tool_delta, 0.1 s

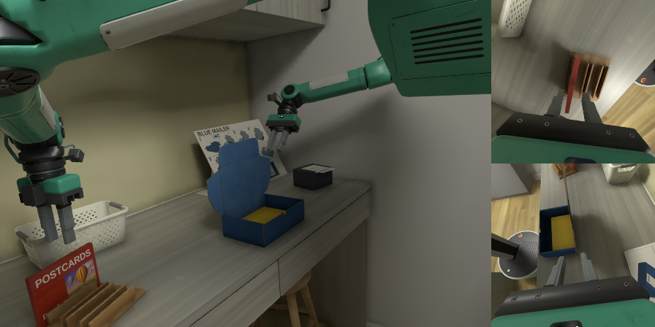R 84 201 1116, -40 77 -49, -79 -1 61, 31. L -384 251 605, 0 100 -1, 94 -1 -33, 36. Base. Camera 412, -2 22 98, 100 8 0

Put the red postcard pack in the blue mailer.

R500500500500500500500 L498498502500499500500 B500500500
